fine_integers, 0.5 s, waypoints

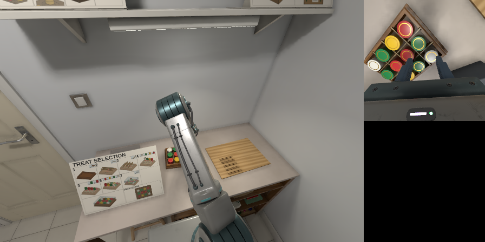R 561 -53 88, 2 0 -100, -70 -71 -1, 50. Base. Head -14 40. Camera 6 130 855, 74 -19 -64, -24 -97 0
56145,-5272,8829,-29013,11832,-291,4968,0,0,0,-2452,6976

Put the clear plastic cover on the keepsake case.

61572,484,10503,-30901,1461,-950,4968,-1,-2,0,-2458,6977
